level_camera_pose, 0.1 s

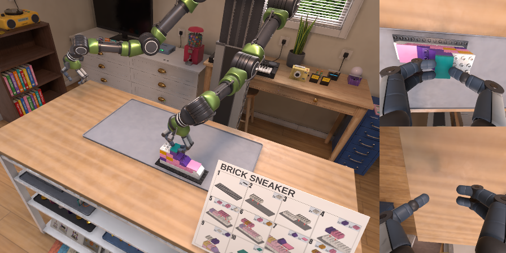R -580 686 1215, -3 100 1, 97 3 -25, 47, tips 0 -33 130, 12 32 131, -12 31 131. L -2 690 736, -4 100 1, -89 -4 45, 21, tips 0 19 129, 12 -19 131, -12 -19 130. Base. Camera 1662, 5 61 79, 100 -8 0
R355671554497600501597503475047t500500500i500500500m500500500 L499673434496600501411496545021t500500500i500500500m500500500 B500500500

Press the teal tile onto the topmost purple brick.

R355671554497600500597503475047i500501500 L500673434496600501411496545006t500498499i500502499m500502499
